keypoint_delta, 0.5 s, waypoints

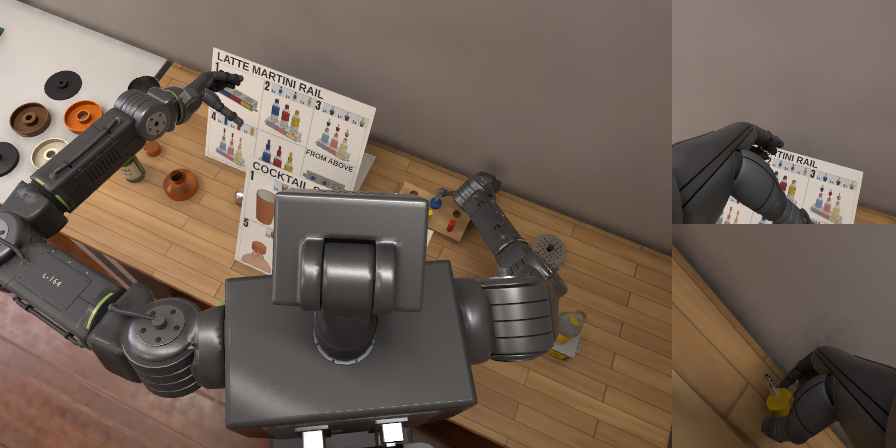R 365 1221 644, 18 98 -4, 43 -5 90, 22, tips 12 15 105, 12 63 106, 5 37 62, -8 34 56, -18 33 50. L -189 833 649, 76 64 8, 10 0 -100, 81, tips 13 10 103, 18 -89 104, 3 -90 105, -11 -90 102, -23 -88 86. Base. Camera 1243, 0 91 42, 100 0 0

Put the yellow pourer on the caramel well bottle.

R500500500509499519491501481t500508499i500489498m500500500l499500500 L500500500t500500500l499500500 B500500500
